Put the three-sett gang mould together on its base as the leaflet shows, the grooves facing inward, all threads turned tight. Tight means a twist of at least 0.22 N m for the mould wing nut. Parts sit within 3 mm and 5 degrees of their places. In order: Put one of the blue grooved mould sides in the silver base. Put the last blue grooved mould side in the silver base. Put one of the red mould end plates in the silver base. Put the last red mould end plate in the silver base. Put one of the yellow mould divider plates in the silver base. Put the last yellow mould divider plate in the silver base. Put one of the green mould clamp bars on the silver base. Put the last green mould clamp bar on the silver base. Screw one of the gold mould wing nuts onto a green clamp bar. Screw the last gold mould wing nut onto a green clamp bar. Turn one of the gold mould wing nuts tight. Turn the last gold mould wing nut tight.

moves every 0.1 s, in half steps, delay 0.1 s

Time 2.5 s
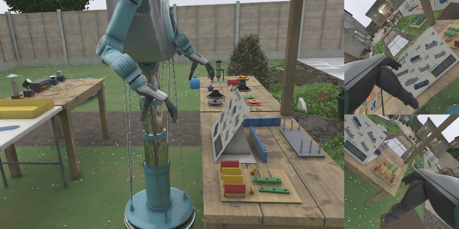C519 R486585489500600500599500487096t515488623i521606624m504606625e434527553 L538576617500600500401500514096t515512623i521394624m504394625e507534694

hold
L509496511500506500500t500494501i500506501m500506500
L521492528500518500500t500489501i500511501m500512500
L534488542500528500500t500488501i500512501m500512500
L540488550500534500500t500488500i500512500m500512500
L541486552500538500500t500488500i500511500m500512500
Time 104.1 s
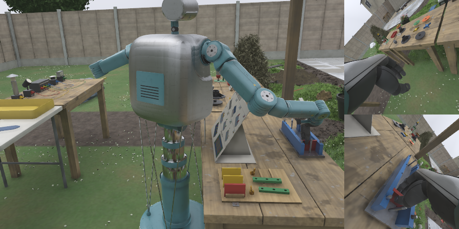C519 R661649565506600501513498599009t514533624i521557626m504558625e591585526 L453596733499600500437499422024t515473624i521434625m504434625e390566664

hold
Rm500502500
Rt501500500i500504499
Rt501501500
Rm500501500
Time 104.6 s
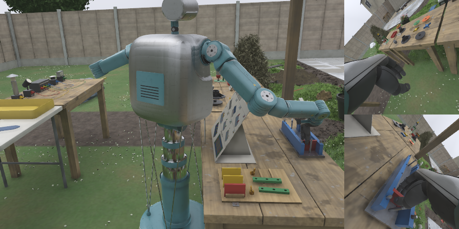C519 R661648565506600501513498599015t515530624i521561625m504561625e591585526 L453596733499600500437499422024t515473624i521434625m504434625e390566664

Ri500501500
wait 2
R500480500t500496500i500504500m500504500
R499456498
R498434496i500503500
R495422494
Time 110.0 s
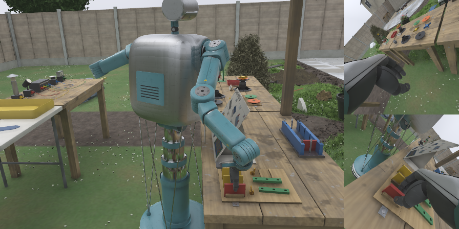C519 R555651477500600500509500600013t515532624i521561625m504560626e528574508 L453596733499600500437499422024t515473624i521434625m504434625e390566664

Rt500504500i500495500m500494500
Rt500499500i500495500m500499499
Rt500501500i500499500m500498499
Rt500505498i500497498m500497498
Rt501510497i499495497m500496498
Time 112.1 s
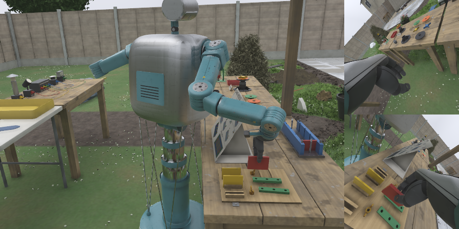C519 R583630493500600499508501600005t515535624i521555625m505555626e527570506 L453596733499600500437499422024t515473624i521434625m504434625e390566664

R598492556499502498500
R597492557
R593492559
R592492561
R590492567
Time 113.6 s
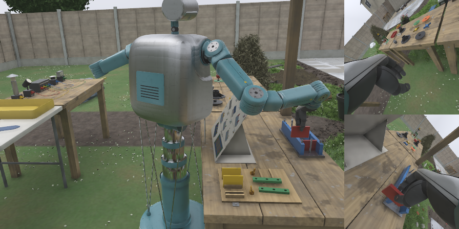C519 R647624552500600498509502600005t515535624i521555625m505555626e578578512 L453596733499600500437499422024t515473624i521434625m504434625e390566664

R543490603
R537492604
R533492606499500498500
R533492606
R532492608
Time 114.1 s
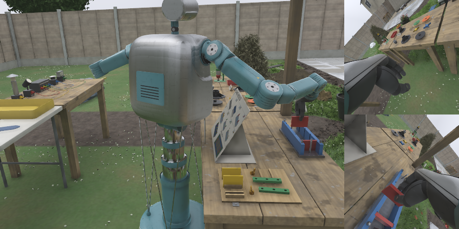C519 R657622579500600497509503600005t515535624i521555625m505555626e595576521 L453596733499600500437499422024t515473624i521434625m504434625e390566664

R532492608
R531492607
R531496607
R531508607
R529520601
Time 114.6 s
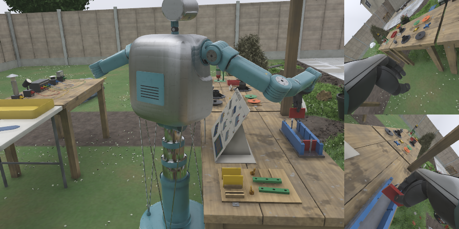C519 R666621607500600496509503600005t515535624i521555625m505555626e610574538 L453596733499600500437499422024t515473624i521434625m504434625e390566664

R521536580
R513550553
R505552526
R502542508
R500524500
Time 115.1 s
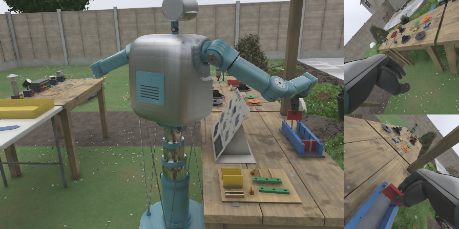C519 R670631622500600497509503600005t515535624i521555625m505555626e614580557 L453596733499600500437499422024t515473624i521434625m504434625e390566664

hold
hold
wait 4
R498504501499498498500
R498510501501496497500
R498510501
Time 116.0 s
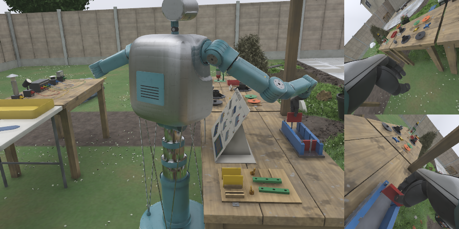C519 R670634622501600497509503600005t515535624i521555625m505555626e613581558 L453596733499600500437499422024t515473624i521434625m504434625e390566664

R500508500
R500506500
R500508500
R500510500
R500510500
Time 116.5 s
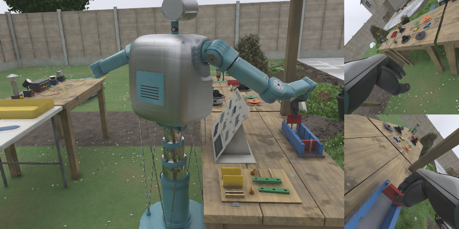C519 R670636622502600498507502600005t515535624i521555625m505555626e613582559 L453596733499600500437499422024t515473624i521434625m504434625e390566664

R500506500
R500502500
hold
hold
R499516498506500499500
R499534498514500498500
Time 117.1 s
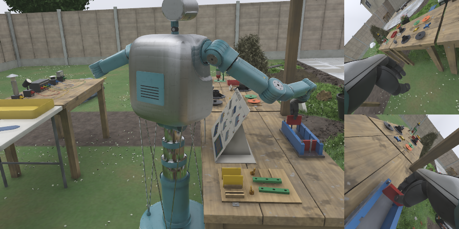C519 R670638622502600498507502600005t515535624i521555625m505555626e612582559 L453596733499600500437499422024t515473624i521434625m504434625e390566664

R500544496519500498500
R500542496521500497500
R498538496517500499500
R499530498511500499500
R498518501
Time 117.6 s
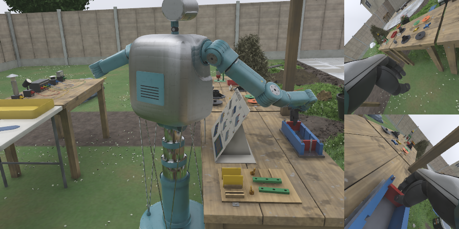C519 R670647622503599513507487599005t515535624i521556625m504555626e609587560 L453596733499600500437499422024t515473624i521434625m504434625e390566664

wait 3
Rt501507498i500496498m500496498
Rt500502499i500499499m500499499
Rt500499500i500501500m500501500
Rt500499500i500501500m500501500
Rt500498500i500502500m500502500
Rt500498500i500502500m500503500
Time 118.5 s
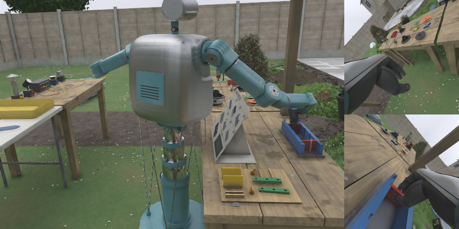C519 R670650622503599515507485599008t515533624i522557625m504557626e608588561 L453596733499600500437499422024t515473624i521434625m504434625e390566664

hold
hold
Rt500502500i500501500m501502500
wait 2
R500476500t500496500i500507500m501508500
R500450500500498500500i499509501m500509500
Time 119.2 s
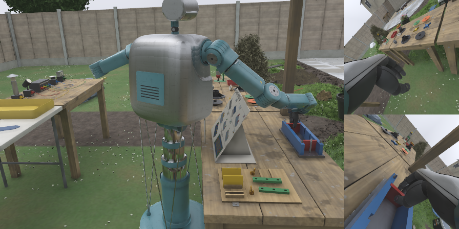C519 R670649622503599515508485599011t515533624i522559625m505560626e608588561 L453596733499600500437499422024t515473624i521434625m504434625e390566664

R499420498i499509501m500509500
R496400495i499508501
R486400474i500501500m500500499
R476408452t500499501i500498500m500497500
R461426430498500501500i500497500m500496500
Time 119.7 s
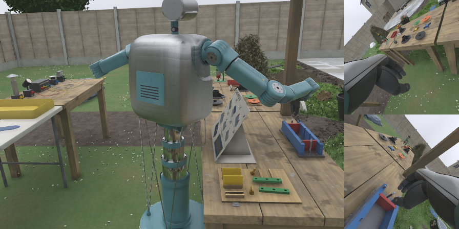C519 R668628618504599514507485599024t515529624i521568626m505569625e609583550 L453596733499600500437499422024t515473624i521434625m504434625e390566664

R451442417i500498500
R445460409496500502500
R445474404
R443486401
R444492398499500503500
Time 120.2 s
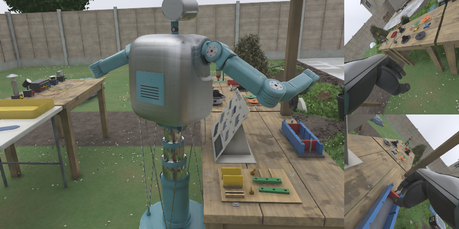C519 R655615596504599512507487599022t515528625i521566626m505565625e600576525 L453596733499600500437500422024t515473624i521434625m504434625e390566664

R442498397496500502500
R442500397496500502500
R438502399496500502500
R437504401496502502500
R433504403496502502500
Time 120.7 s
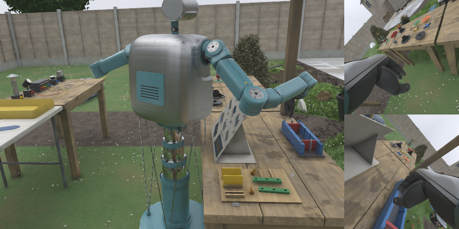C519 R639614569503599510507489599022t515528625i521566626m505565625e578579512 L453596733499600500437500422024t515473624i521434625m504434625e390566664

R430504405496500502500
R427502408496500502500
R425502409497500503500
R424502412497500503500e416496495
R421504415496500502500e417504505
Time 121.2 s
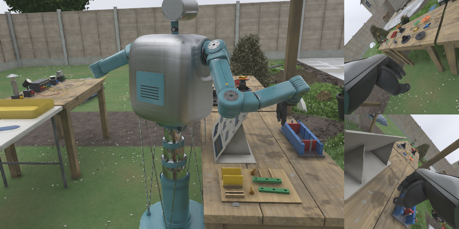C519 R620614545502600508508492599022t515528625i521566626m505565625e555579506 L453596733499600500437500422024t515473624i521434625m504434625e390566664

R417504419496500502500e416498508
R415502420496500502500
R413502421496502502500
R410502425496502502500
R409504427
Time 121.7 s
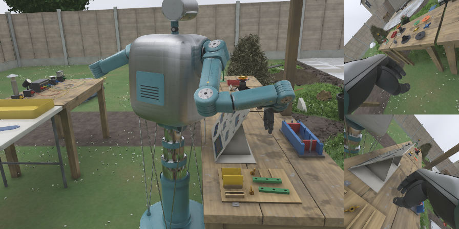C519 R598615523502600505509495600022t515528625i521566626m505565625e533576508 L453596733499600500437500422024t515473624i521434625m504434625e390566664

R408504430497500503500
R409510432
R409516432496500502500
R412526433
R415538435496500502500e466478511
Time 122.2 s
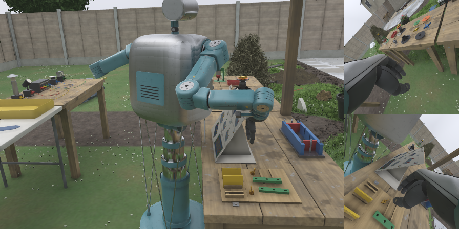C519 R574617505501600502509497600022t515528625i521566626m505565625e516570512 L453596733499600500437500422024t515473624i521434625m504434625e390566664

R425556442e476466500
R435570450496500502500e489472494
R455578464e502508504
R474576481e513538509
R490564493e515536509
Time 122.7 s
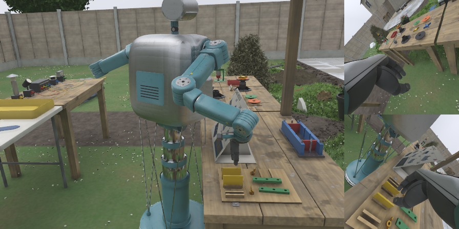C519 R558634492501600501509499600022t515528625i521566626m505565625e511566513 L452596733499600500437499422024t515473624i521434625m504434625e390566664

R498546496
R502524499498500501500
hold
hold
hold
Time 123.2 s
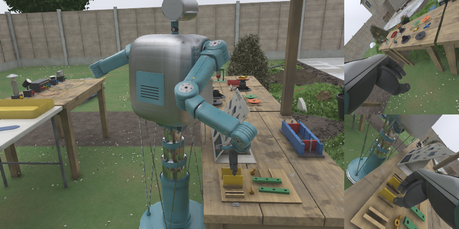C519 R557642491500600500509500600022t515528625i521566626m505565625e514572514 L453596733499600500437499422024t515473624i521434625m504434625e390566664

hold
R499518503
R498536505
R500544504
R498538501
R500524500
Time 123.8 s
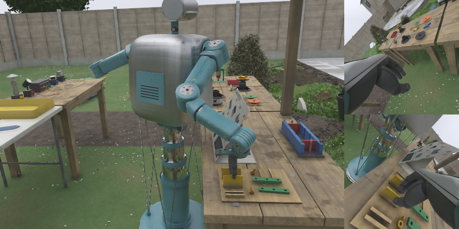C519 R557648492500600500509500600022t515528625i521566626m505565625e515574515 L453596733499600500437499422024t515473624i521434625m504434625e390566664

hold
hold
hold
Rt500506500i500494500m500495500
hold
Rt500506500i500494500m500495500
